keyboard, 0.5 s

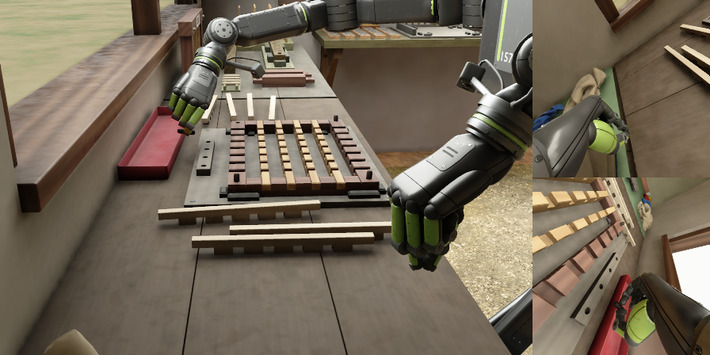R -170 337 1128, -45 90 -1, 2 -1 -100, 0, tips 18 34 106, 19 55 108, 6 44 67, -10 42 60, -21 40 54. L 158 293 522, 1 100 1, 98 -1 21, 0, tips 14 -38 123, 19 -49 125, 6 -44 68, -10 -41 60, -21 -40 55. Base. Camera 378, 0 36 93, 100 1 0

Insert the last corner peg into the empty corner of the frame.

R> d10 r17 w14 k6 e7 l8 x1
